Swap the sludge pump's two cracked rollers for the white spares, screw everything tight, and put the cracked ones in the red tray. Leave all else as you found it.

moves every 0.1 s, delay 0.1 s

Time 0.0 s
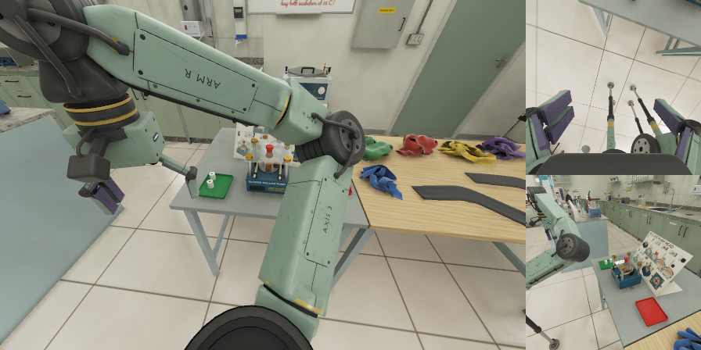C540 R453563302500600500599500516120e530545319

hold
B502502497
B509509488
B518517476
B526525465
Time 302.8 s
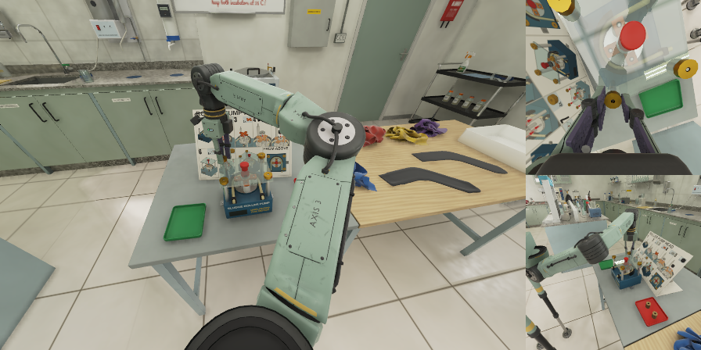C540 R466592379499600500454499411026e532547319

R501501500500562499500
R501501500500560499500e500500500
R501501500500561499500e500500500
R501501500500562499500e500501500
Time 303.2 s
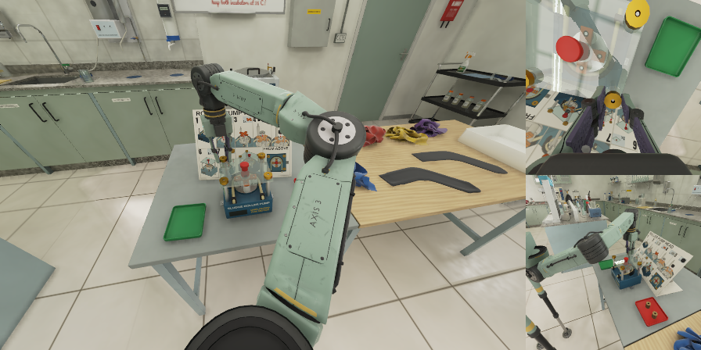C540 R466592379499600500402499482025e532547319

R501501500500561499500e500501500
R501501500500560500500
R501501500500562500500e500501501
R501501499499560499500
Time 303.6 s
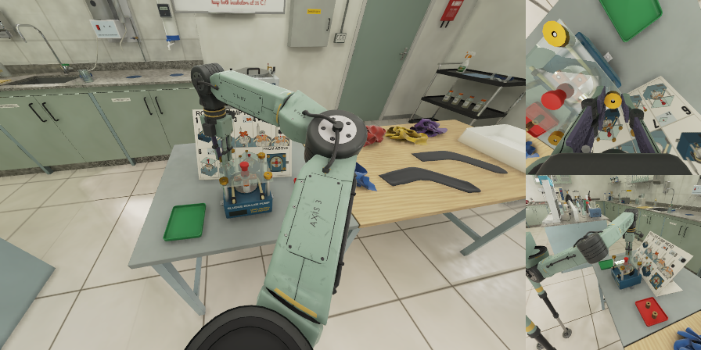C540 R466592379499600501417499556025e532546319

R500501499499558500500e500505503
R500501499500538500500
R500501499499513500510e500506503
R500500499499480500500
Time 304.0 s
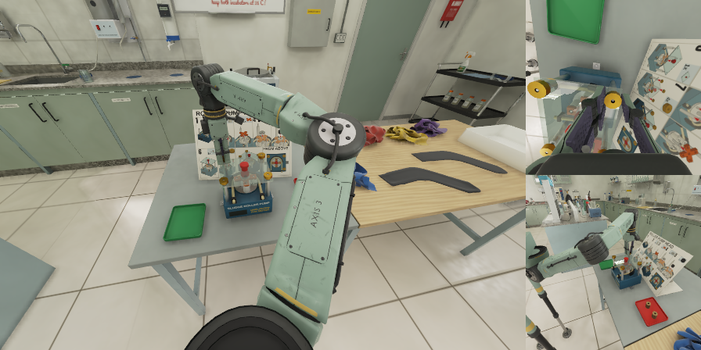C540 R466592379500600500470500595026e532547320

R500500499500453500500
R500499500500440500500
R500500500500440500500
R500500500500440500500
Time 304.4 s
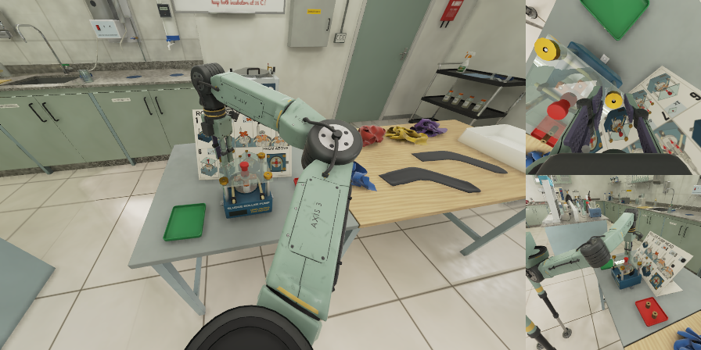C540 R466592379500600500412500547036e532552322

R500500500500439500500
R500500500500440500500
R499500500500440500500
R500500500500438500500e500500500
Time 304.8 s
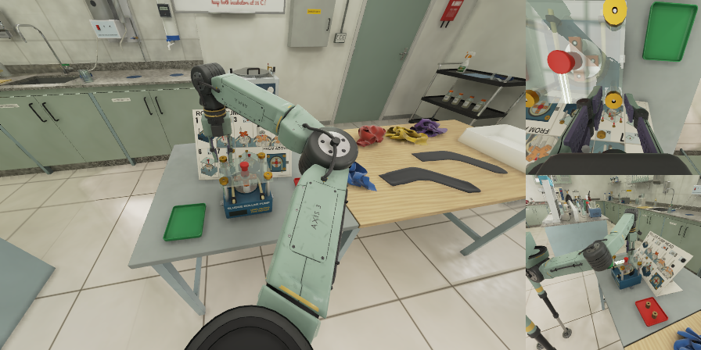C540 R466592379500600500409500460036e532557323

R500500500500440500500
R500500500500440500500
R499501500500440500500e499498500
R500500500500440500500
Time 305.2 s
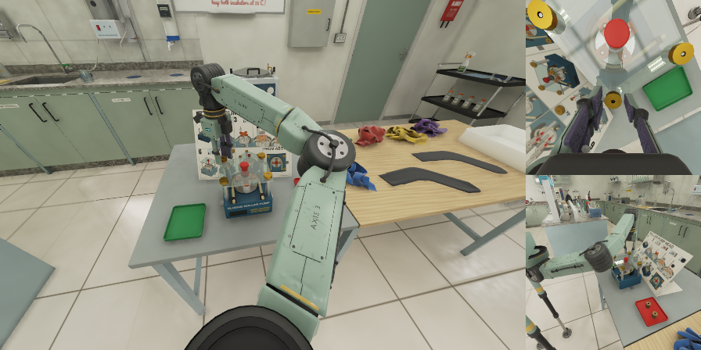C540 R466592379500600500474500403036e532556323

R501499500500439500500
R500500500500440500500e500498499
R500501500500439500500e500494498
R500500500500439500500
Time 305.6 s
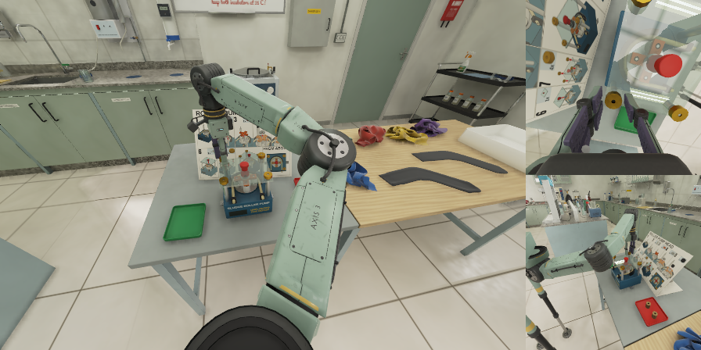C540 R466592379500600500560500420036e532556323

R500500500500440500500e500504502
R500500501500439500500e500497499
R500500500500439500500
R500500500500439500500
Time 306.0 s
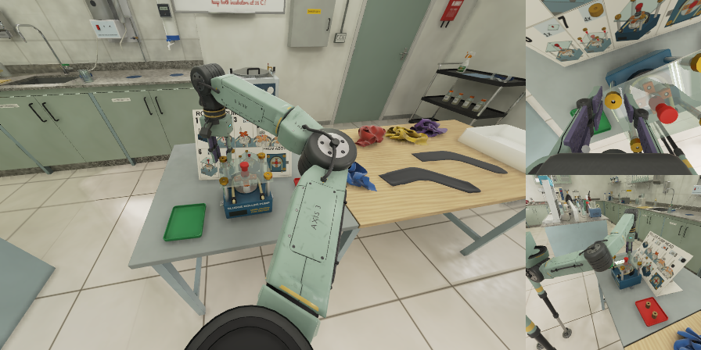C540 R466592379500600500600500495036e532556323

R500500500500442500483
R500500500500462500500
R500500500500488500500
R500500500500521500500
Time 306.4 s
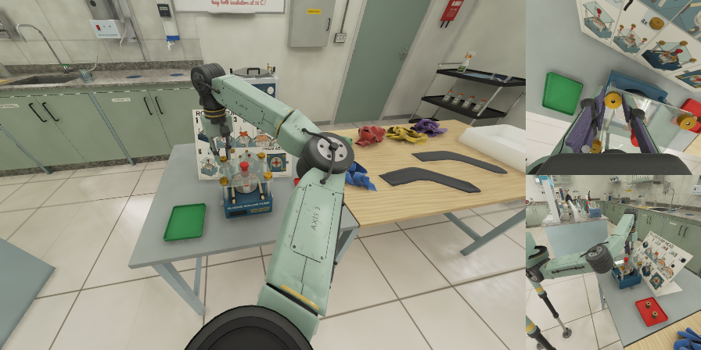C540 R466592379500600500587500549026e532559324

R500500500500547500500
R500500499500559500500
R500501500500560500492
R500500500499561500500
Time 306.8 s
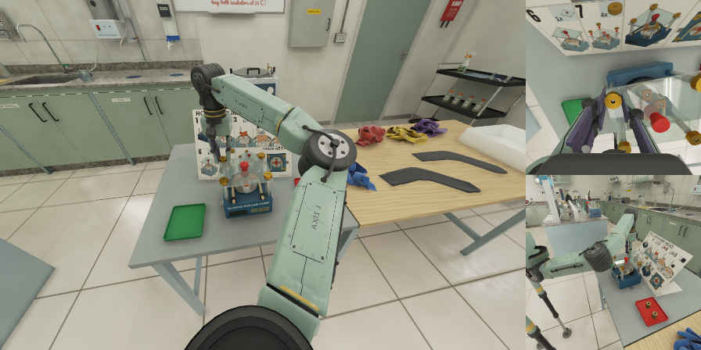C540 R466592379500600500596500473025e532556323

R500500500500560500500
R500500500500560500500e500485494
R500500500500560500500
R500500500500561500500
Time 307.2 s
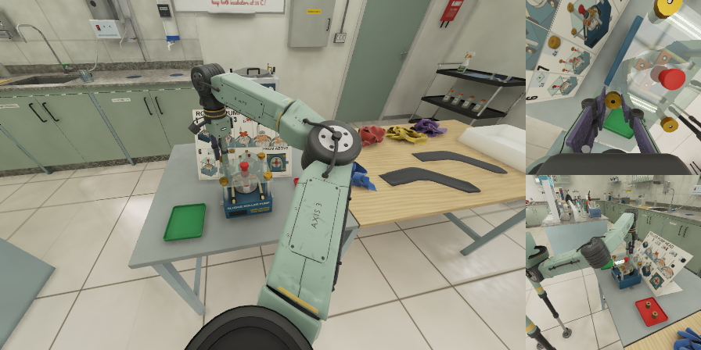C540 R466592379500600500539500408025e532550321

R500500500500560500500
R500500500500561500500e498492497
R500500501500561500500e498498500
R500500501500561500500
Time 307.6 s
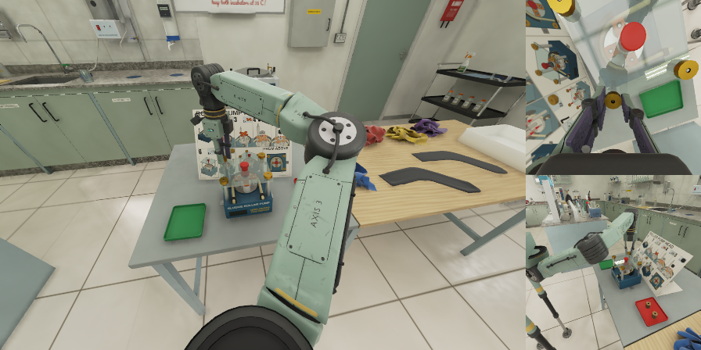C540 R466592379500600500454500411025e532547319

R500500501500562500500e500501501
R500500501500560500500
R500500501500561500500e500504502
R500500501500562500500
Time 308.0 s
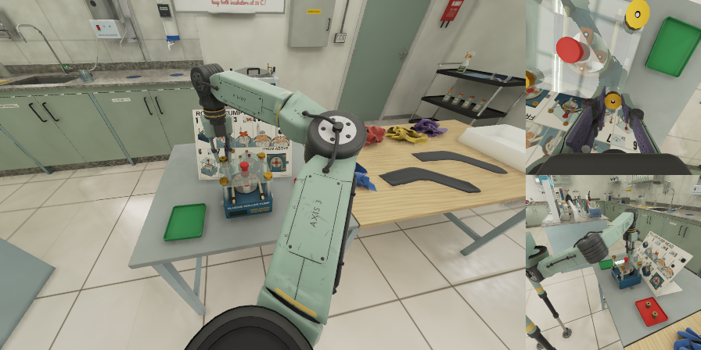C540 R466592379500600500404500470025e532546319

R501500501500561500500e500502501
R501500501500560500500e500502501
R501500500500561500500
R501500500500561500500e501500500
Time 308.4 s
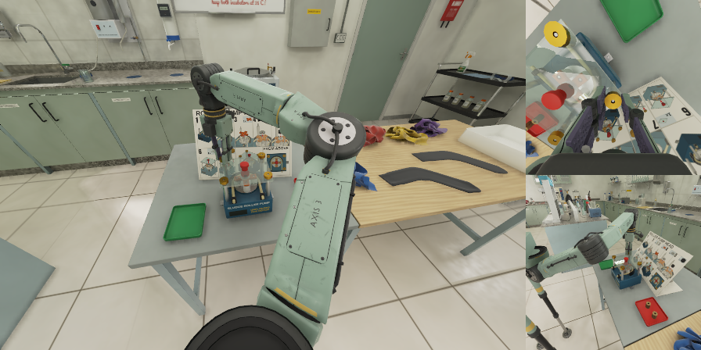C540 R466592379499600500425499566025e532546319

R501500500500557499510
R501500500500538500500
R501500500500517500500
hold
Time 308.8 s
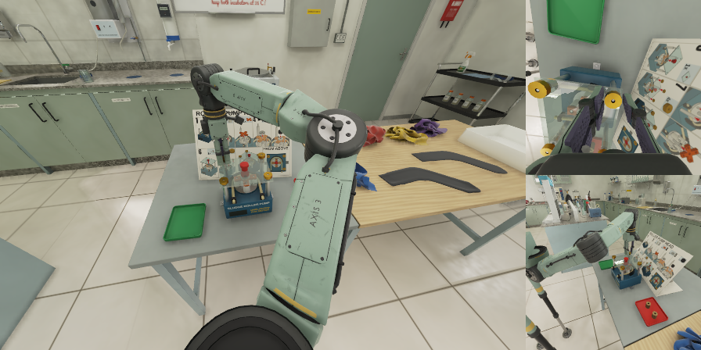C540 R466592379500600500472500596035e532545319

hold
hold
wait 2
R500500500500475500500
R500500500500450500500e502515507
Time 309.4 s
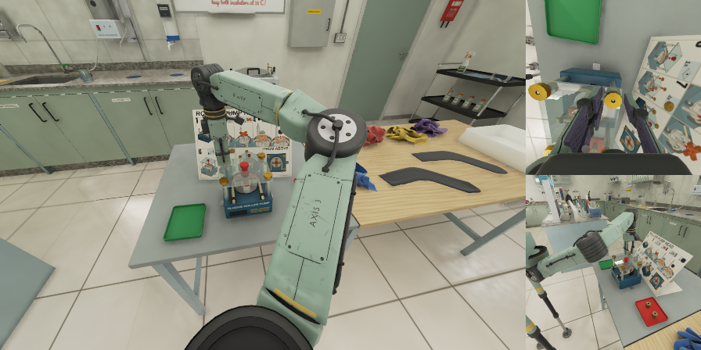C540 R466592379500600500468500595035e532546319

R500501500500441500500
R500501500500441500500
R499500500500439500500
R500500500500440500500
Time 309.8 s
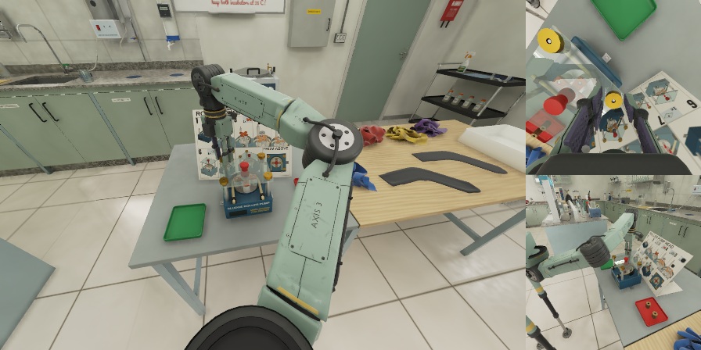C540 R466592379500600500407500537035e532552322

R500500500500439500500
R500500499500439500500
R499500500500439500500
R500501500500439500500e499501501
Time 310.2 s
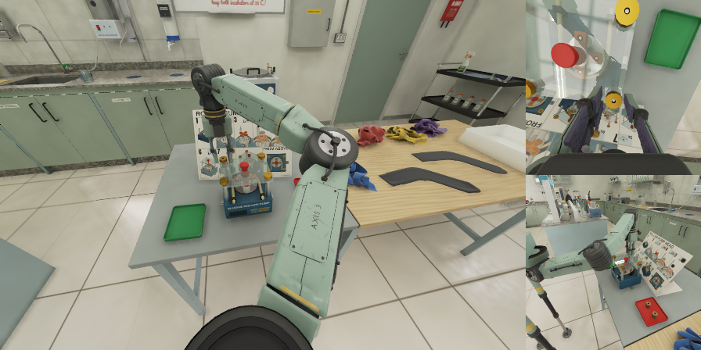C540 R466592379500600500414500450035e532557323

R500500500500440500500
R500499500500439500500
R500500500500439500500e500497499
R500501500500440500500
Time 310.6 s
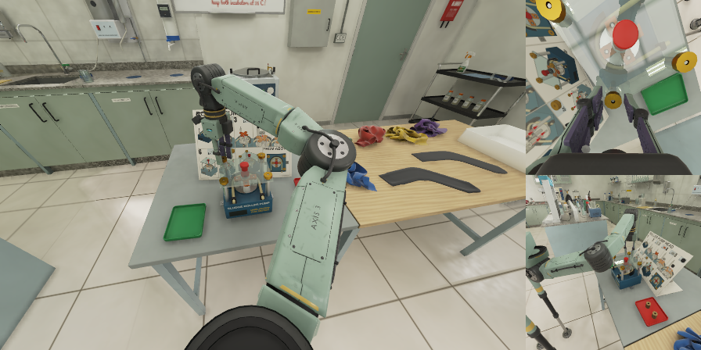C540 R466592379500600500485500401035e532557323

R501500500500439500500e500501500
R500500500500439500500e499502501
R500500500500440500500e500495498
R500499500500440500500
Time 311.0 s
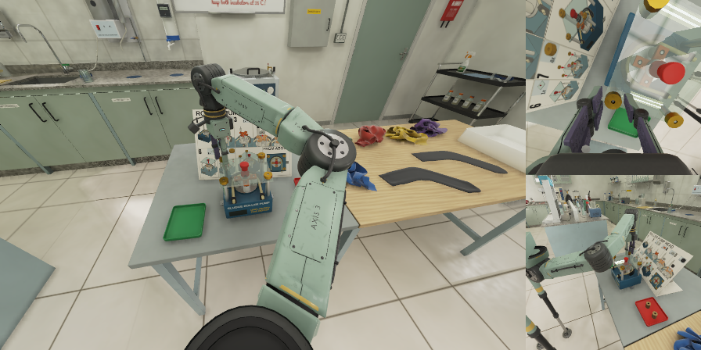C540 R466592379500600500568500427035e532556323

R500499500500440500500
R499501500500440500500e500497499
R500501500500439500500
R501499500500444500484
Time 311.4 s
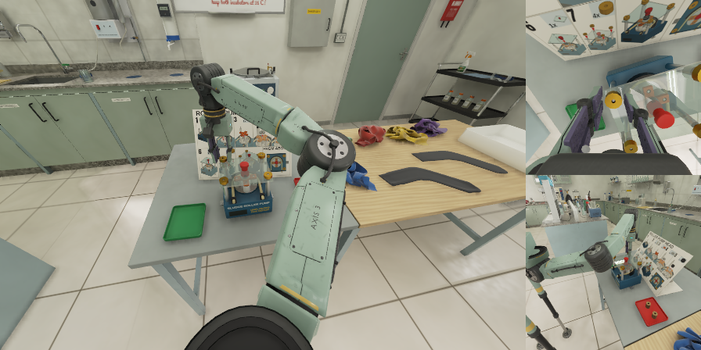C540 R466592379500600500600500497035e532556323

R500500500500462500500
R500501500500488500500
R500500500500520500500
R500500500500547500500
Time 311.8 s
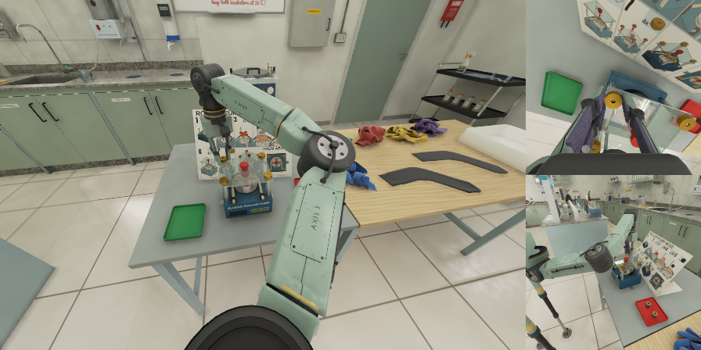C540 R466592379500600500587500549026e532558324

R500500499500559500500
R500500500500560500492
R500500500500560500500e499486495
R500500500500560500500
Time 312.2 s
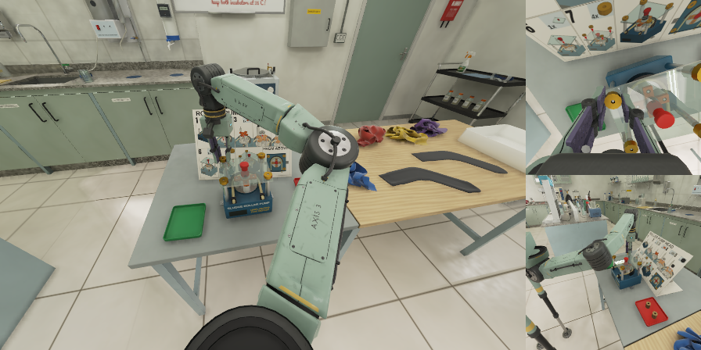C540 R466592379500600500593500463025e532553322

R500500500500560500500
R500500500500562500500
R500500500500560500500
R500500500500560500500e499495498
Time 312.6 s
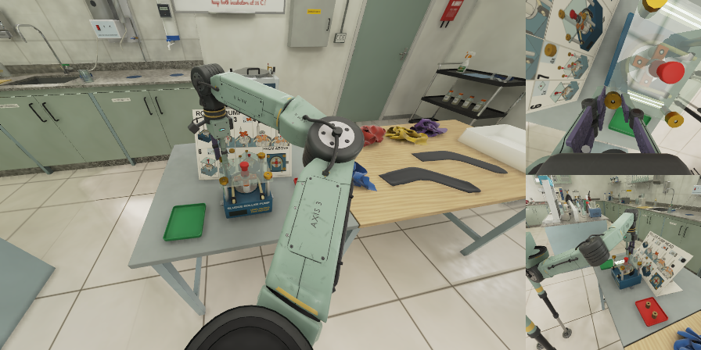C540 R466592379500600500529500404025e532547319

R500500500500561500500
R500500501500561500500e499500501
R500500501500561500500e500502502
R500500501500560500500
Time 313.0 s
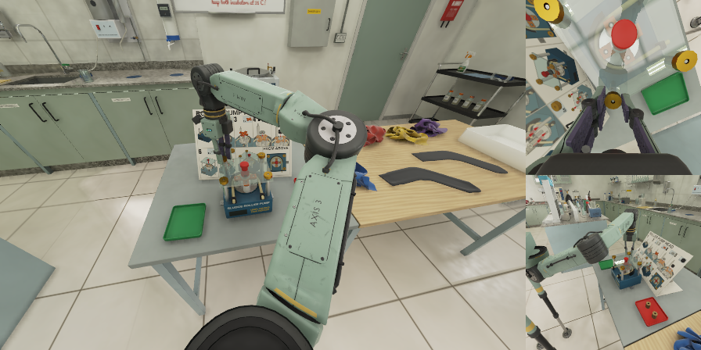C540 R466592379500600500444500417025e532547319

R500500501500561500500e499500500
R500500501500562500500
R500500501500561500500e500502501
R501500501500562500500e501502501
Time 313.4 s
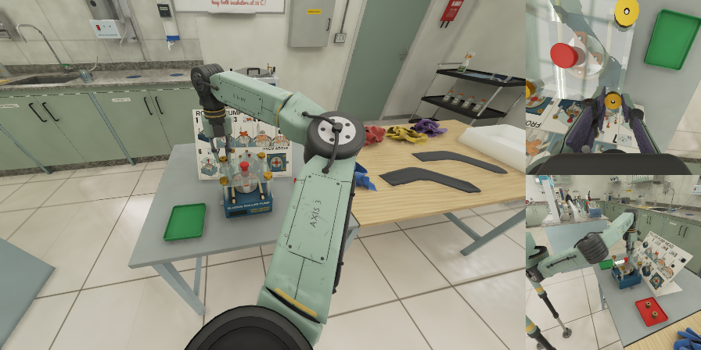C540 R466592379500600500400500493025e532546319

R501500501500561500500e500501501
R501500500500561499500e500501501
R501500500500560499500
R501500500500557500500e500502501
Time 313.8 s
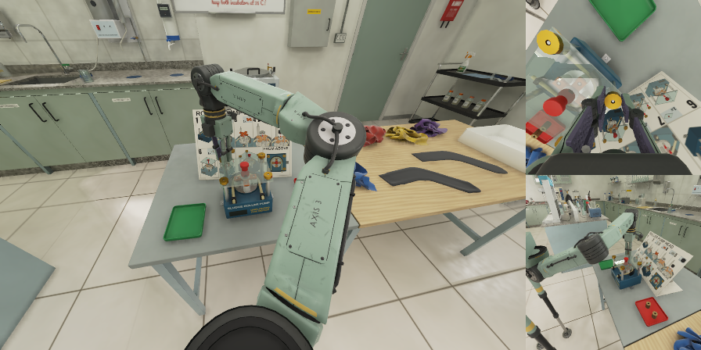C540 R466593379500600500432500574025e532546319

R501500500500537500500
R501500500500512500510
R501500500500480500500
R500500500500454500500
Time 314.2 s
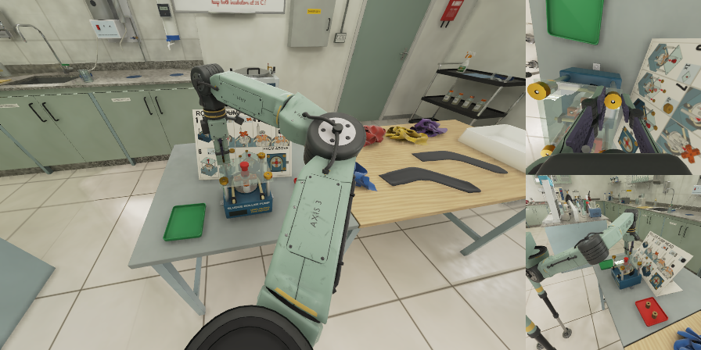C540 R466592379500600500466500594029e532548320

R499500500500442500500
R500500500500440500500
R500500500500439500500
R500501500500439500500
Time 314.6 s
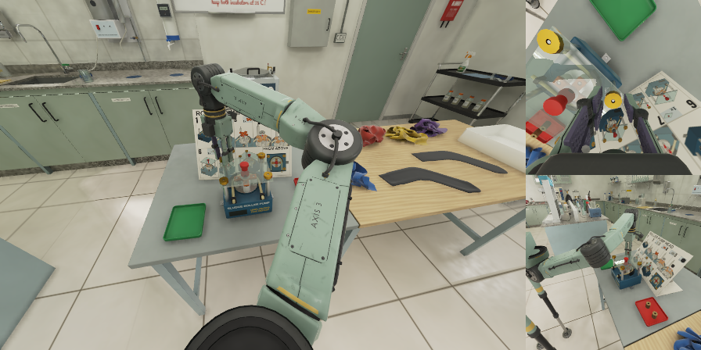C540 R466592379500600500407500537035e533553322

R500501500500440500500e499514506
R500500500500439500500
R500500500500439500500e500500500
R500500500500440500500
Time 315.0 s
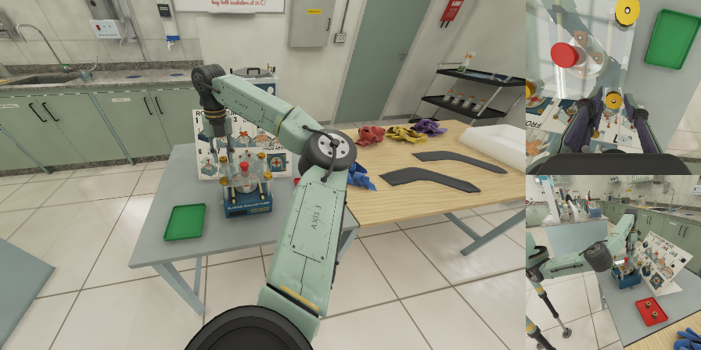C540 R466592379499600500414499450035e532556323

R500499499500440500500
R499500500500438500500e500500500
R500501500500439500500e500495498
R500500500500439500500
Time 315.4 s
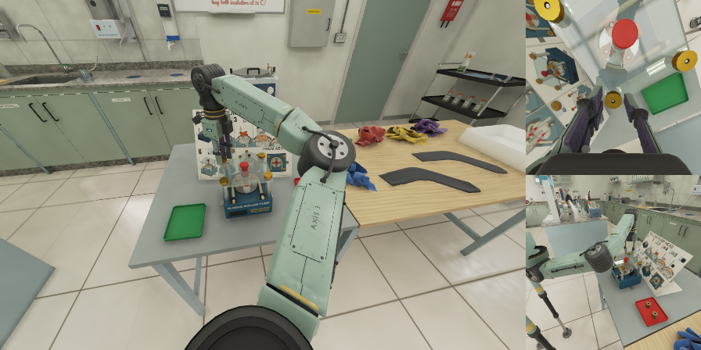C540 R466593379500600500485500401035e532556323

R500500500500439500500e500501500
R500500500500438500500e500496499
R500500500500439500500
R500499500500440500500
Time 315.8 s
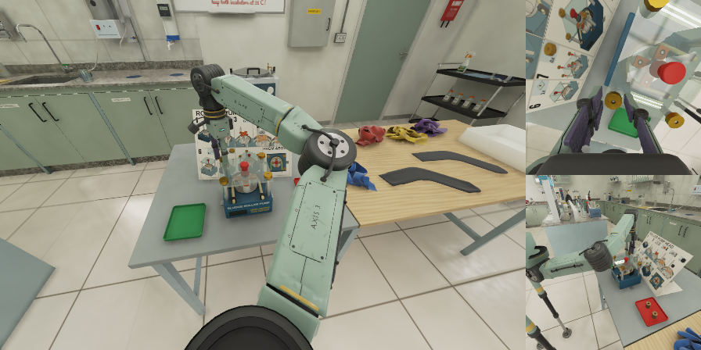C540 R466592379500600500568500427035e532556323

R500500500500439500500e500498499
R500500500500439500500
R500500500500440500500
R500500500500444500480
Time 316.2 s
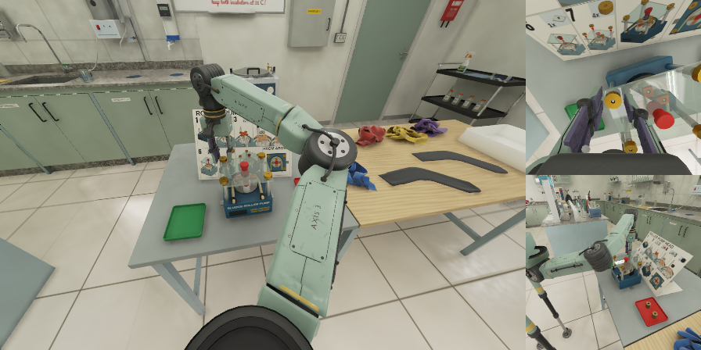C540 R466592379500600500600500508035e532558324

R500501500500463500500
R500500500500484500500
R500500500500495500500
hold
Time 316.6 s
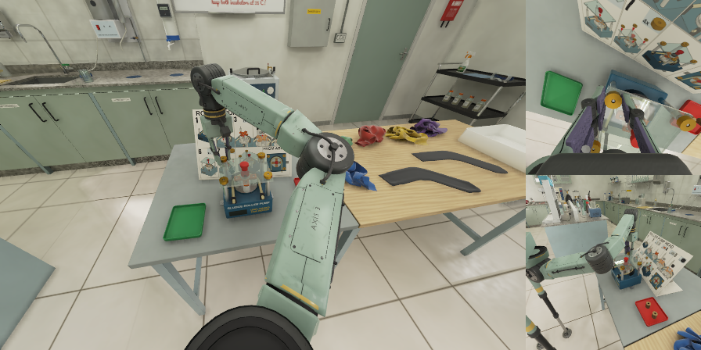C540 R466592379500600500586500551026e532559324

hold
R500500500500524500500e500493498
R500500500500548500500
R500500500500557500500
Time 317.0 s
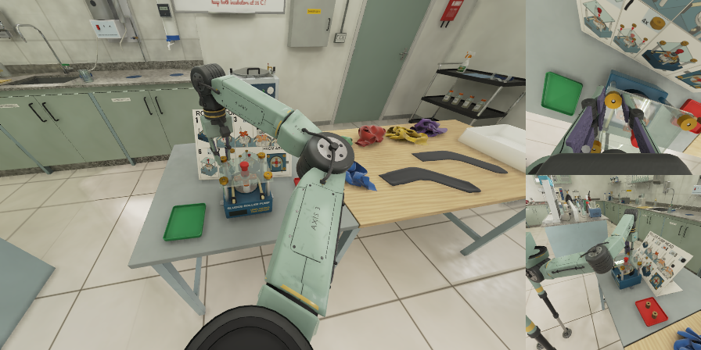C540 R466592379500600500595500530025e532557323

R500500500500558500500
R500500500500558500500
R500500500500558500500
R500500500500558500500
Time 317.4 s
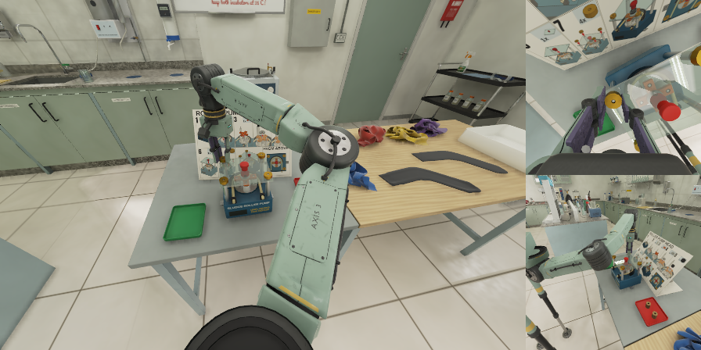C540 R466592379500600500585500448025e532553322

R500500500500558500500
R500500500500557500500
R501500500500557500500
R501500500500558500500
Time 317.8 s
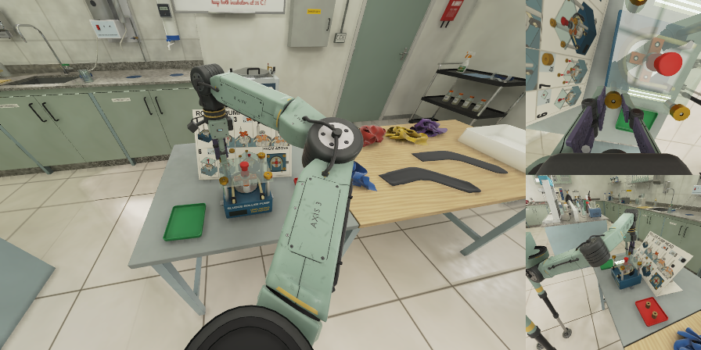C540 R466592379500600500517500401025e532548320

R500500500500558500500e500496498
R500500500500557500500
R500500500500558500500e500502501
R500500500500559500500e500502501
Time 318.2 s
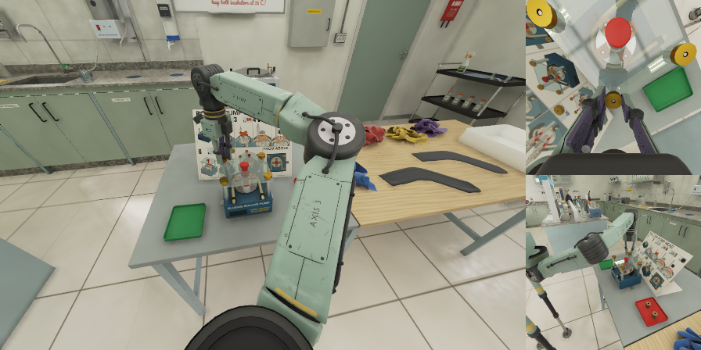C540 R466592379500600500436500423025e532547319

R500500500500557500500e500499500
R500500500500557500500e500501501
R500500500500557500500
R500500500500557500500e500502501
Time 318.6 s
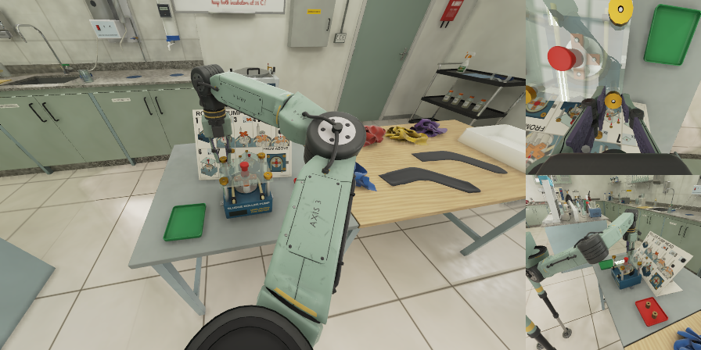C540 R466592379500600500400500497025e532546319

R500500500500559500500
R500500500500557500500e500500500
R500500500500559500500e500502501
R500500500500558500500
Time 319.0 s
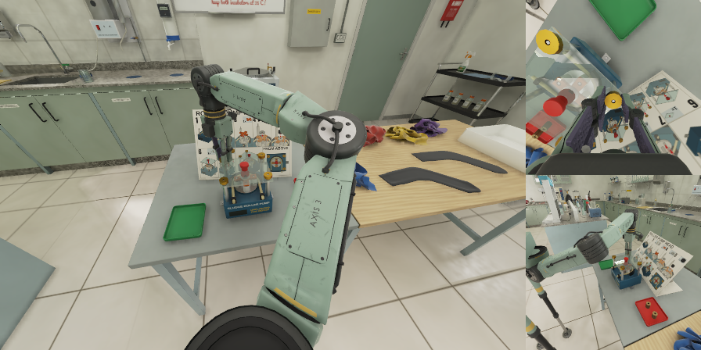C540 R466592379500600500432500573025e532547319

R500500500500558500500e500501501
R500500500500559500500
R500500500500557500500e499495498
R501500500500538500500
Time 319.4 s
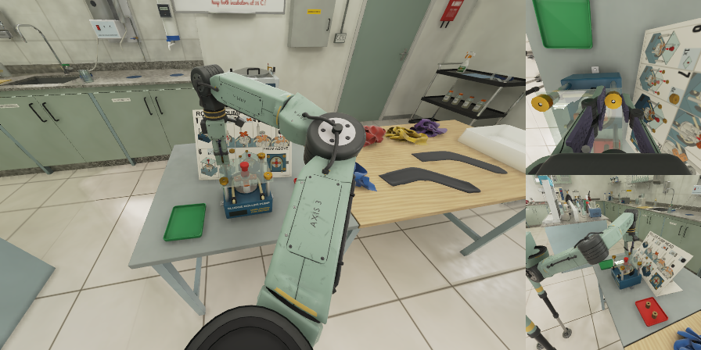C540 R466593379500600500509500600026e532546319

R501500499500516500500
hold
R500500499499502500500
hold
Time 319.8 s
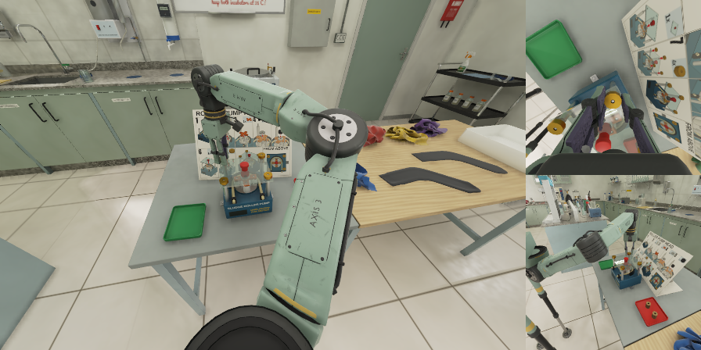C540 R466593379500600501532500595025e532545318

hold
R500500499500500500510
hold
hold
